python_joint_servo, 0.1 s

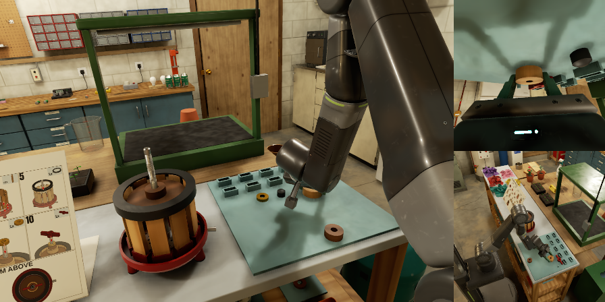R joints 7 49 112 -118 31 -24, 579 -136 29, 45 -51 -73, 76 66 0, 55. Torso joints 514. Base. Camera -14 273 471, 88 -24 -41, -29 -96 -7
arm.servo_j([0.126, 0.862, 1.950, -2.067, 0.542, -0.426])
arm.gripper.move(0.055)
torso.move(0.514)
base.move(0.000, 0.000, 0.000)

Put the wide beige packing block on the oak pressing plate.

arm.servo_j([0.102, 0.791, 1.961, -1.947, 0.524, -0.541])
arm.gripper.move(0.045)
